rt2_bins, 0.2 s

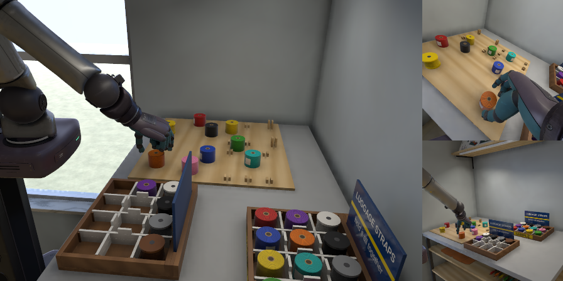R 429 -43 64, -6 34 -94, 98 18 0, 41, tips 15 8 125, 15 85 126, 7 44 74, -10 40 66, -21 39 59. Base. Camera 576 -857 455, 1 91 -41, 100 0 2

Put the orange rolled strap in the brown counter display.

0 128 128 122 128 128 128 147 128 128 128 128 128 128 128 128 128 128 128 128 128 128 128 128 128 128
